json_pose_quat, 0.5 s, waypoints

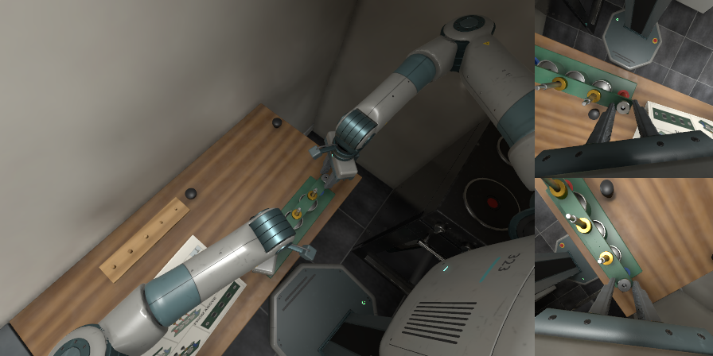R 422 -197 124, -1 0 -100, 81 -58 -1, 40. L 389 103 124, -1 0 -100, -58 82 0, 40. Base. Camera 333 211 876, 26 -33 -91, -70 -72 6
{"right": {"position": [0.422, -0.197, 0.124], "rotation": [0.002, -0.890, -0.456, 0.004], "gripper": 0.040}, "left": {"position": [0.389, 0.103, 0.124], "rotation": [0.002, 0.303, -0.953, -0.001], "gripper": 0.040}, "base": [0.000, 0.000, 0.000]}

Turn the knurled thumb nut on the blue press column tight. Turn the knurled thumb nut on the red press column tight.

{"right": {"position": [0.423, -0.197, 0.125], "rotation": [0.002, -0.888, -0.461, 0.004], "gripper": 0.000}, "left": {"position": [0.389, 0.102, 0.124], "rotation": [0.002, 0.308, -0.951, -0.001], "gripper": 0.000}}
